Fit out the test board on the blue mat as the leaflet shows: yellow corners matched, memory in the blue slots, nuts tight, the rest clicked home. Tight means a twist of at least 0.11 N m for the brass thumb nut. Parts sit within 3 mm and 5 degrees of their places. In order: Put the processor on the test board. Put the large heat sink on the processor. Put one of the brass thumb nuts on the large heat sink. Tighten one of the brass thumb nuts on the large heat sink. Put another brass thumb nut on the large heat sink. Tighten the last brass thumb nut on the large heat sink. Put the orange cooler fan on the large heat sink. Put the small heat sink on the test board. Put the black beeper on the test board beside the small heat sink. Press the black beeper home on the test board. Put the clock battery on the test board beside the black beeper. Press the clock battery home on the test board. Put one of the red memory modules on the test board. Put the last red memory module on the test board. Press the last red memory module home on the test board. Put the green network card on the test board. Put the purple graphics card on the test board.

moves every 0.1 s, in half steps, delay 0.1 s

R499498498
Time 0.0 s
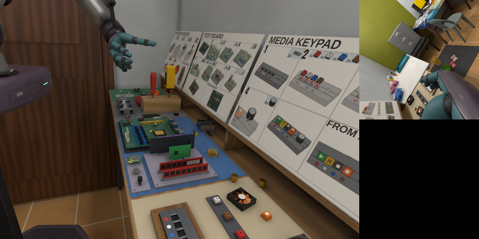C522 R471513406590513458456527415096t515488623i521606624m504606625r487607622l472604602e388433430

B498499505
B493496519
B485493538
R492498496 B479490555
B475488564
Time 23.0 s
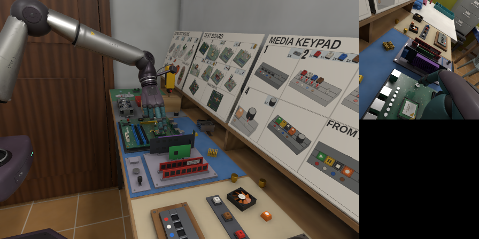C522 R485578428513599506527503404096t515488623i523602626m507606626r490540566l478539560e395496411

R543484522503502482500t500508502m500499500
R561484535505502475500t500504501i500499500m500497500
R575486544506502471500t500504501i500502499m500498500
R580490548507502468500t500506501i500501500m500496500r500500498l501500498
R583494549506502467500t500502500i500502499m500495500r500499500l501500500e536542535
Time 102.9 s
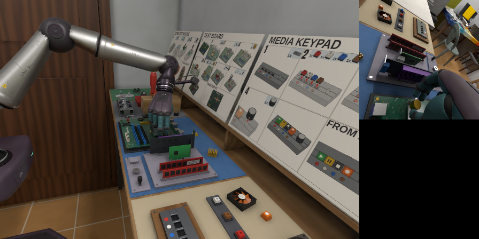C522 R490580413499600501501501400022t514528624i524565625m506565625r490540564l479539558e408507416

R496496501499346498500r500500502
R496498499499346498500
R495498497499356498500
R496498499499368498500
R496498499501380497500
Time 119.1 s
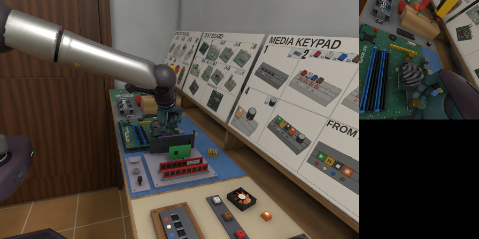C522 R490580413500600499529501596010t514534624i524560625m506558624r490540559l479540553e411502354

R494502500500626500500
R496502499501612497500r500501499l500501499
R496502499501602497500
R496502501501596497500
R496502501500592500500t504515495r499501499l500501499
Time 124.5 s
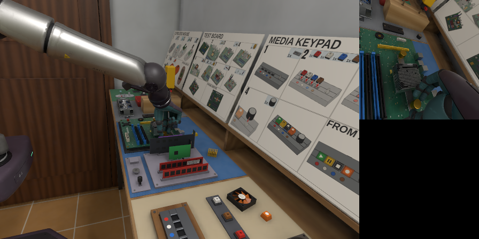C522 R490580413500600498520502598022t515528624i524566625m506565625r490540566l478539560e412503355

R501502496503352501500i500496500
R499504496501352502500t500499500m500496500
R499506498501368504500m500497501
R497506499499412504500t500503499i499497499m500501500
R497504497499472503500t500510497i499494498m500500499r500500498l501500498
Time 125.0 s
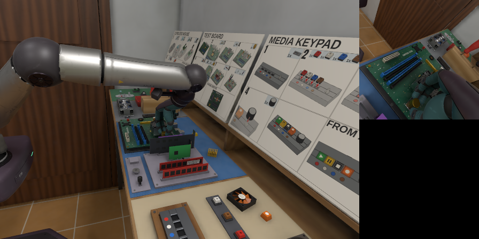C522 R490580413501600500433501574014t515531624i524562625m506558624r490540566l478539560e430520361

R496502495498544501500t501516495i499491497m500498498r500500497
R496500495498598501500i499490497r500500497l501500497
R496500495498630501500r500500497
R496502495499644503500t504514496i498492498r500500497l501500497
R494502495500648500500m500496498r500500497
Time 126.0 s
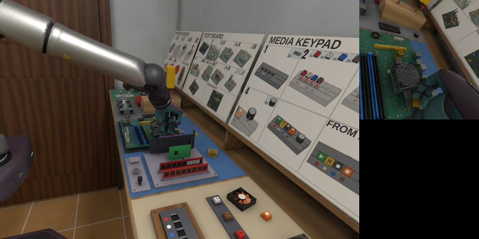C522 R490580413499600499552501586010t513534623i524560625m506558623r490541558l479539553e403495360

R494502500501604497500
R496502499499598498500t506513496i498491497r499501499l500501499
R496502501500594500500
R496502501500592500500
R496502501500594500500r500502499l500501500
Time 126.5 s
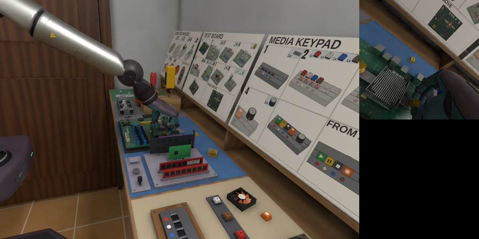C522 R490580413499600499596501527010t515534623i524560625m506558623r490542556l478541551e389487381

R497502503499598498500
R497502503499606498500
R499502503497622499500
R501502502497634499500
R501500502497644499500
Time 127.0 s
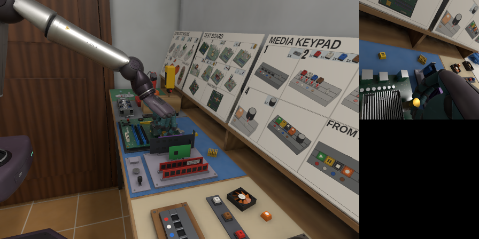C522 R489580413499600501586501449010t515534623i524560625m506557623r490543555l478542551e388491406

R501500502497646499500
R501500502499648498500
R503502501500646500500
R503502501500646500500
R502502499500632500500
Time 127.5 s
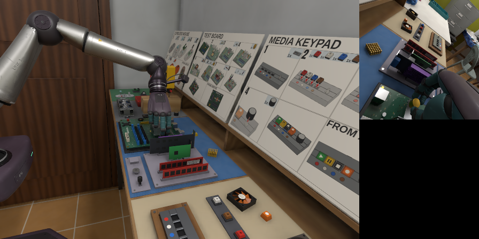C522 R489580413500600500511500401010t515533624i523560625m506557623r490543555l478542551e400505421

R502502499500592500500
R501502497501548502500
hold
hold
hold
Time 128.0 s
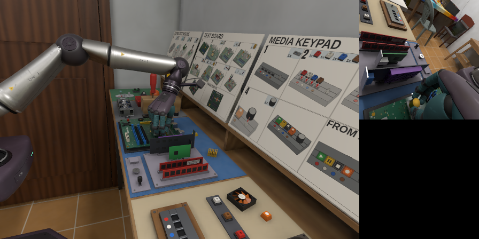C522 R489580414500600499453499412010t515534624i523560625m506558623r490543555l478542551e415518422

Rt505513496i499492497m500497499
Rt502506499i499496499m500499500
Rt500499500i500501500m500501500
Rt500497500i500503500m500503500
Rt500496500i500504500m500504500
R501500497
Rt500499500
Ri500501500m500501500r500499502l500499501
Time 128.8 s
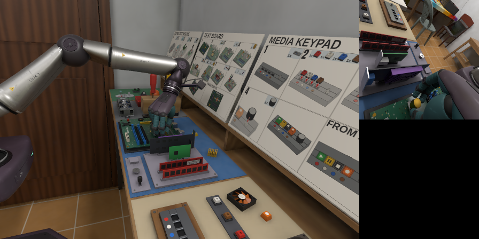C522 R490581413499600500452500412019t515529624i524565626m506562623r490543555l478542551e415518422

Ri500501500m500501501r500498502l501498502
R497496497500468500500r500499502
R497496497500422500500t500499500m500502501r500498503l501498503e437440501
R496494499500382500500m500502501r500499506l500499505
R496494499500360500500m500502501
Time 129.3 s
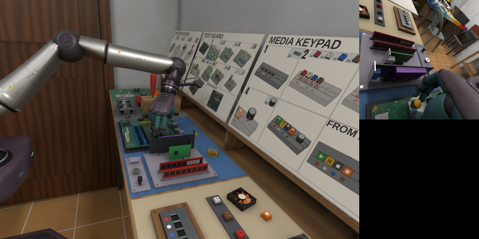C522 R490581413500600500483500402021t515529624i524566626m506564625r490540561l478539555e407511422

R497494499500354500500t500499501r500500504l500500503
R497496499500352500500m500501500l501500502
R497498497499352498500r500500502
R496500499499352498500r500500502
R495498497501362497500l500500501
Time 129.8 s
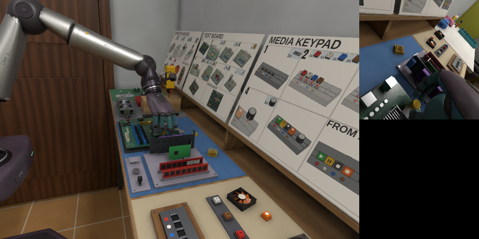C522 R490580413499600500569501427023t514528625i524566626m506565625r490540565l479539559e392495412

R496498499502374499500
R497498497502388499500
R499498496501398497500
R499496496501404497500
R499496496501408497500
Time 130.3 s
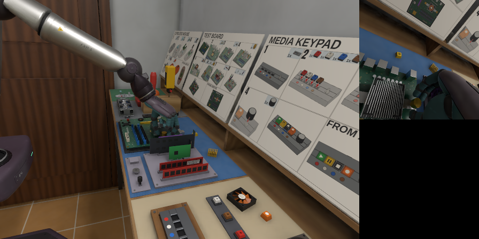C522 R489581413498600499600502503023t514528625i524566626m506566625r490540566l478539560e387487392

R501494496501408497500
R501494497502404499500
R501494497504398499500
R502496499504384501500
R501496497504370501500
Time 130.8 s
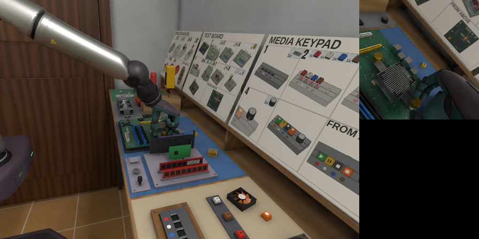C522 R489581413499600498576502565023t514528625i524566626m506566625r490540566l478539560e394489372

R501494497504358501500
R501496497504354501500t501505500i500496500m500497500
R501498497504354501500t501506500i500494500m500495500
R499500498503354501500t500506500i500494500
R499502498501354502500t500501500i500495500m500495500
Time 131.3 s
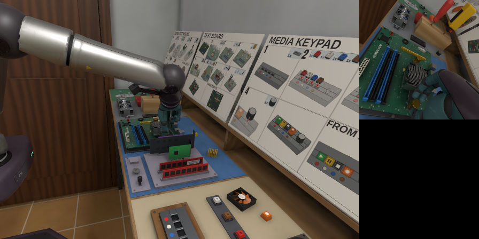C522 R490580413501600499476501597014t515532625i524562626m506561625r490540566l478539560e420509356

R499504498501356502500t500504499i500497499m500500499
R497506499499392504500t501510497i499494498m500499499r500500498l500500498
R497504497499442504500t501516494i498491496m500498498r500500497l501500497
R495504497499516503500t501517494i498489496m500497499r500500497
R495502497498578501500r500500497l501501497
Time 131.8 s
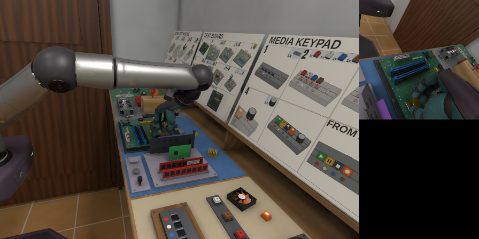C522 R490580413500600500422500563010t515535624i524561626m506558624r490540564l479539557e433523365

R494502495498620501500r500500497
R495502497498640501500m500496498r500500497l501501498
R495502497500646500500t504516494r500500497l500500498
R495502497500648500500
R496502499500648500500r500501497l500500498
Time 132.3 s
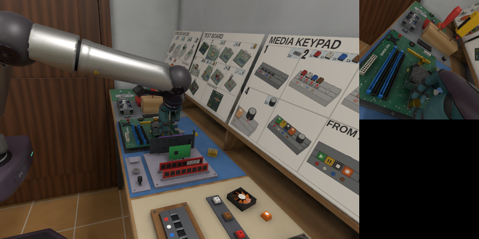C522 R490580413500600499494501600010t513535624i525560625m506559624r490540559l479540554e418508356

R496502499500648500500
R496502499500636500500
R496502499499622498500t506516495m500496499r499501499l500501499
R496502499499608498500
R496502499499600498500
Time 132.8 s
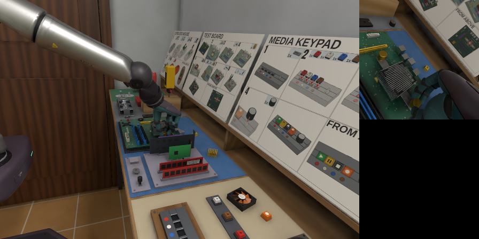C522 R490581413499600499579502562010t514535624i525560625m506559624r490542557l479541552e397490368

R496502501501592497500r500501499l500501499
R496502501501588497500
R498502501499590498500
R498502501500596500500
R498502501498602501500
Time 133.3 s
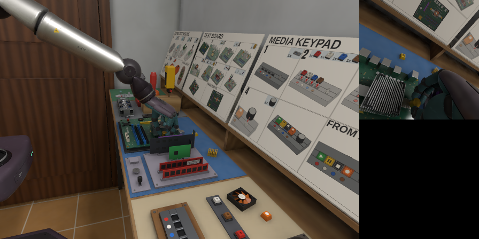C522 R489581413499600500600501502010t514535624i525560625m506559624r490543556l478542551e387486388

R500502500497614499500
R500502500497628499500
R500502500497640499500
R500502500497646499500t506516494i497490496r500501500e565576601
R502502499497646499500
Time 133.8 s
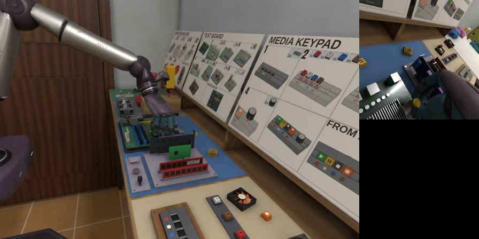C522 R489581413499600501567501426010t514534624i525560625m506559624r490543556l478542551e389493410

R502502499497646499500
R502502499498646501500
R502502499500646500500
R501502497500614500500
R501502497500568500500
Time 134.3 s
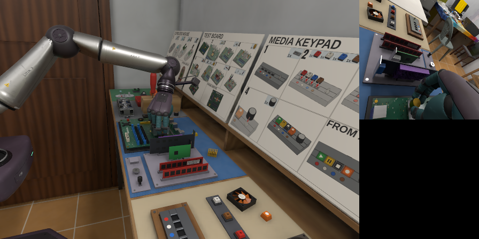C522 R490581414500600500471500404010t515535624i524560625m506559624r490543556l478542551e407512423

hold
hold
hold
R499502496500502500500t506514496i498490497
Rt503507499i499495499m500498500
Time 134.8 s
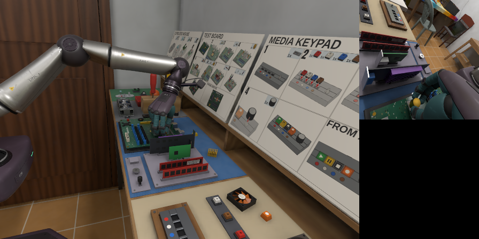C522 R490581414500600499453500412010t515535624i524561625m506559624r490543556l478542551e414518423

Rt500499500i500501500m500501500
R501502496t500498500i500503500m500503500
Rt500496500i500504500m500505500
hold
hold
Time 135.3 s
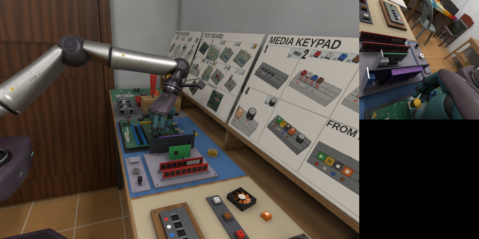C522 R490581413500600499452499412019t515530624i524565626m506563624r490543556l478542551e415518423

Rt500499500m500501501r500500503l500499501
R497498499500498500500t500499500m500502501r500498506l501498505
R497496499500466500500t500498500r500496505l500498504
R497494499502420499500r500498505l501498504
R497494499503378501500i500501500r500501503l500499504
R495494497500356500500r500501503
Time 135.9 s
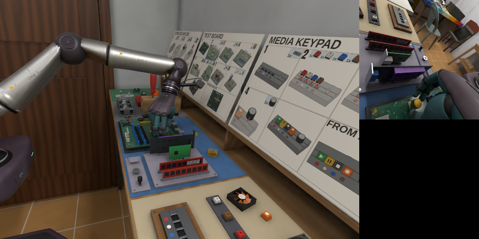C522 R490581413500600500466500406022t515528624i524565626m506565625r490540562l478539555e411515423

R497496497498348501500r500500502l500500503
R497496497498346501500
R496498499500346500500r500499501
R495498497502346499500
R495498497501360497500
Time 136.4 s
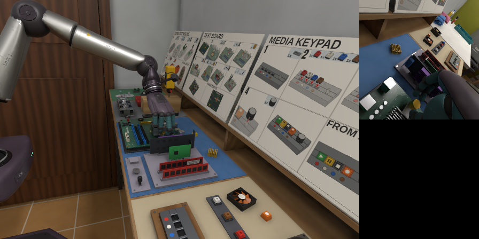C522 R490580413499600500564501424023t515528624i524566626m506565625r490540566l478539560e390495413

R497498497501378497500
R499498498501394497500
R499496496501402497500
R501496496501406497500
R500494494501408497500
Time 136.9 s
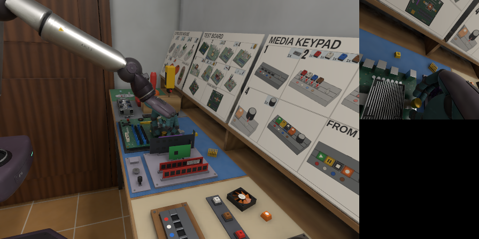C522 R489581413498600499600502501023t515528624i524566626m506565625r490540566l478539560e387487391

R501496496502408499500
R501496496504402499500
R501494497504392499500
R501494497504380501500e580552387
R502494499504366501500
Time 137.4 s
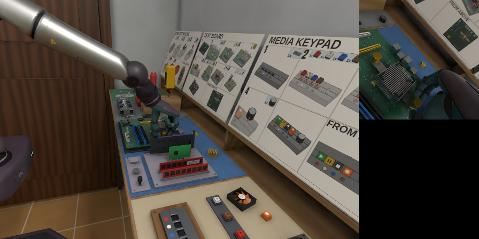C522 R489581413499600498577502564023t515528624i524566626m506565625r490540566l478539560e395489371

R503494497504356501500
R503496495504350501500
R501498496503348501500t500505500i500494500m500495500
R501500496503346503500
R499504498501346504500i500494500m501496500
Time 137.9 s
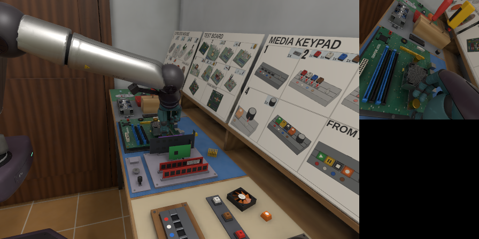C522 R490580413501600499488501599020t515529624i524565626m506563625r490540566l478539560e417506356

R499506498501346504500t500504500m501500500
R497506499499376503500t500504500i500498499
R497504497499424503500t500503499i499495498m500499500
R496504495499494503500t501512496i498490497m500495498r500501498l501501498
R496502495498560501500t503521492i497486496m499490496r500500497
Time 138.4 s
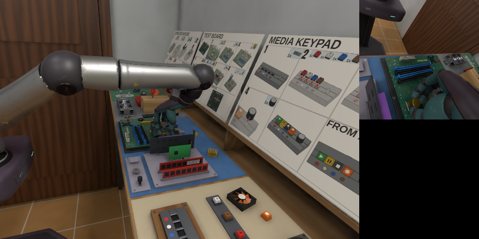C522 R490580414501600501412500548012t515533625i524561626m506559624r490540566l478539560e435525369

R496502495498610501500t503524490i497486495m499490495r500500497l501501497
R498502494498636501500r500500497
R496502495501644502500t505522491i498488495r500500497l500500498
R497502497500646500500t506521492i498488496m500491495r500500497l500500498
R495502497500648500500t505520492i498489496r500500497l500500498
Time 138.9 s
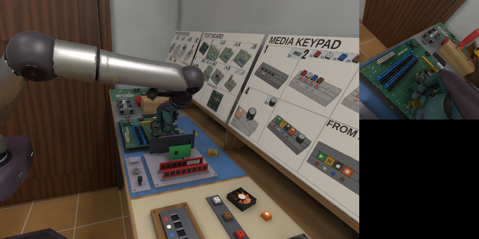C522 R490581413500600500459500591009t513534624i524559625m506558624r490540562l479540556e424513358

R495500497500648500500l500501498
R495502497500646500500m499491496r500501497l500501498
R493502498500640500500t505520492l500501498
R493502498500632500500
R495502497500616500500t506521492r499501499l500501498
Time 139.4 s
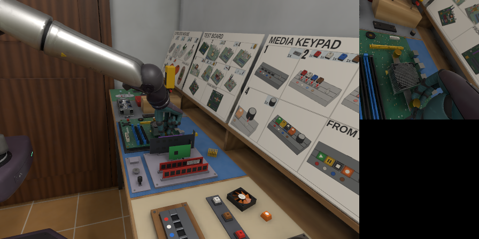C522 R490581413499600499564501577009t513534623i524559625m506558624r490541557l478541552e397491367

R496502499499602498500
R496502499499592498500t506522492i498488496m500490496r500501499
R496502501499590498500
R496502501500588500500
R496502501500590500500
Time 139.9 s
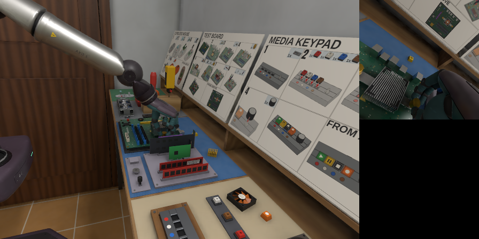C522 R490581413500600500597500522009t514534623i525559625m506558624r490542556l478542551e389487384

R496502501500598500500t506520493i497489496m499491496r499501500
R499502503497612499500
R499500503497626499500
R501500502497638499500t506518493i497489496m500493496
R501500502497644499500
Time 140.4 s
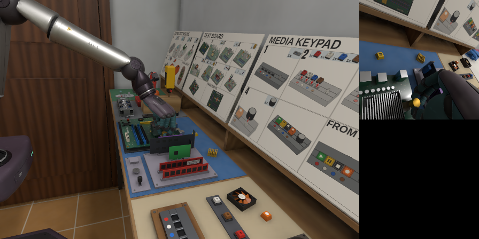C522 R489581413499600500588501453009t514534624i525559625m505557624r490543556l478542551e387490404

R501500502497646499500
R501500502497622499500
R500500500500578500500t508520493m500492496
Rt509520493
R499500498t510520492i497489496m500490495
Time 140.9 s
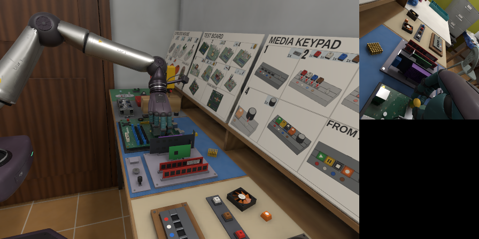C522 R489581413500600499518499402009t512535623i525559625m505558624r490543556l478542551e398505422

hold
Rt511520492
R499500498500508500500
R499500498500540500500
R501500497500570500500
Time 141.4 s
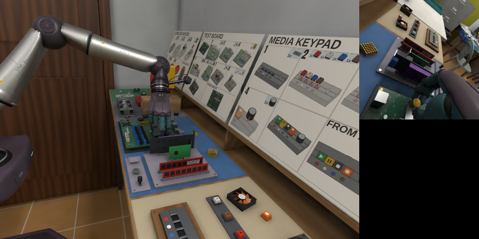C522 R489581413500600499511499401009t512535623i525559625m506558624r490543556l478542551e401507423

R501500497500568500500
hold
Rt512520493
hold
Rt513521492m500489495
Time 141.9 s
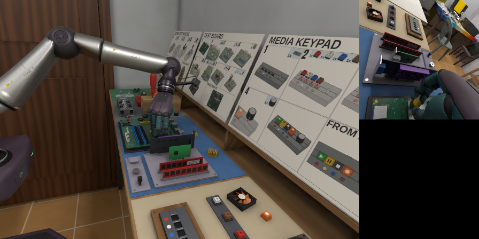C522 R490581414500600499479499402009t512535623i525558625m506558624r490543556l478542551e408513425

hold
R499498498502522499500
R501498497502560499500t514520492
R501498497500574500500
R501498497500558500500
hold
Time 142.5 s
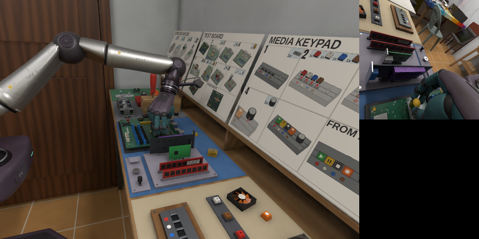C522 R490581414500600499453499412009t512535623i525559625m507559625r490543556l478542551e415519423

hold
hold
Rt514519493
Rt511514495i497492497m499491496
Rt504505499i499497499m500497499
Rt500499500i500501500m500501500
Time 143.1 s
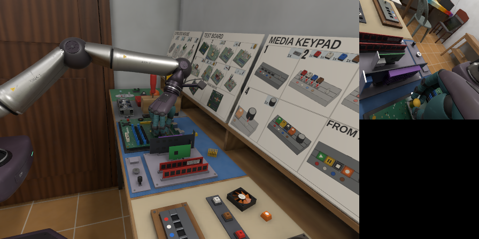C522 R490581414500600499447499416009t512534623i525559625m506559625r490543556l478542551e416520423

Rt500497500i500503500m500503500
Rt500496500i500505500m500505500
Rt502494500i500507500m500506500r500498503l500498504
Rt502496501i499505500m500505500r501497504l500499503
Rt502498501i499502500m500502500r500498507l501498506
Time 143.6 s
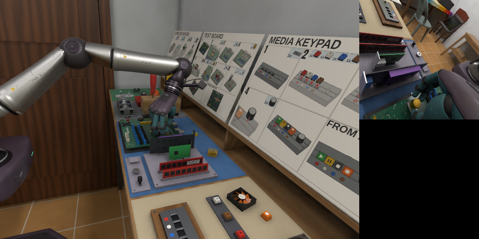C522 R490581414500600500446500416022t513528624i525566625m506565625r490542558l478541553e416520423

R497500497500494500500l501500503
R497498499500462500500t501500500r500500504l500500503
R497494499500424500500t501500500l500500502
R497492499500394500500r500500502
R497492499500386500500
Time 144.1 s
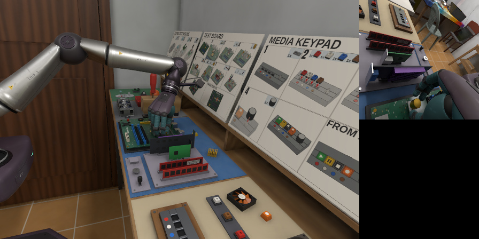C522 R490580414500600500476500403024t515527624i524566625m506566625r490540565l478540558e408513424

R497494499500414500500l501500501
R497496499
hold
Rl500499501
hold
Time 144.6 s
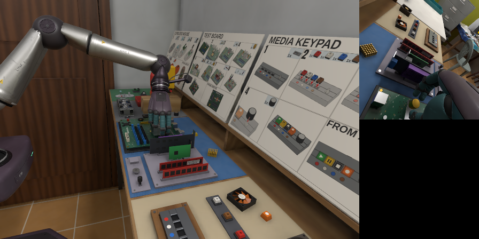C522 R490580414500600500513500401024t515527624i524566625m506566625r490540566l479540559e400506423

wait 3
R499498496
hold
hold
R499492496
R499482496
R499466498
R499456498
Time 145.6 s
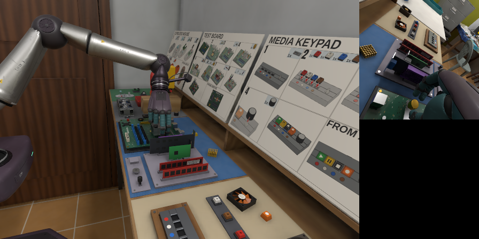C522 R490578413500600500513500401024t515527624i524566625m506566625r490540566l479539560e399505422

R499458498
R499466496
hold
hold
hold
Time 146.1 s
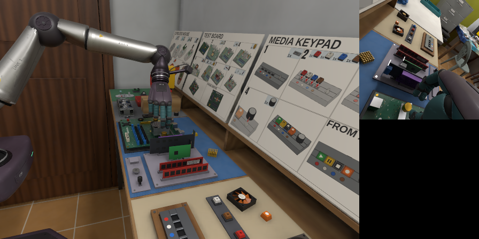C522 R490571413500600500513500401024t515527624i524566625m506566625r490540566l479539560e398504421

R499498498
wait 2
Rt501499500i500502500
Rt500491501i499512502m499493496
Rt500477502i497525502m499482478
Rt500468500i494530500m499480463
Rt500471497i495526496m498488461
